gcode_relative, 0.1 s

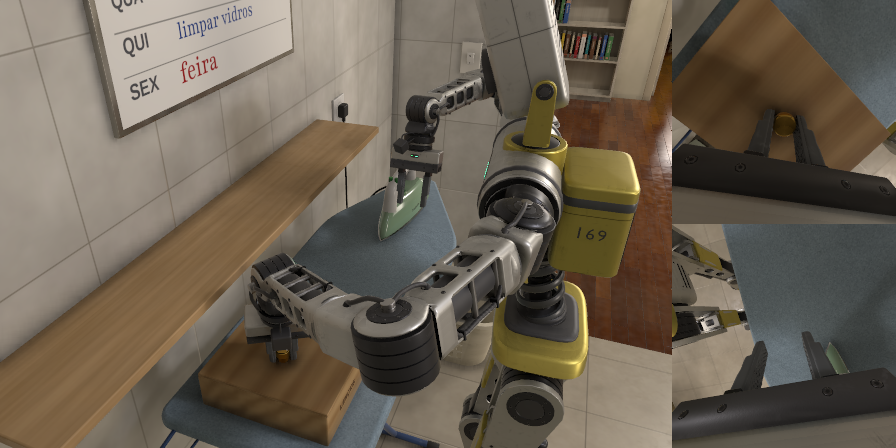R 286 -201 1050, 1 26 -96, 100 -5 0, 44. L 403 287 971, 12 -23 -97, -89 -47 0, 25. Base. Camera 57 941 1653, 30 -81 -50, -94 -33 -2

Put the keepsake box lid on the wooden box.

T2 G91 G1 X0.0 Y0.0 Z-0.5 A0.0 B0.0 C0.0 S50.0
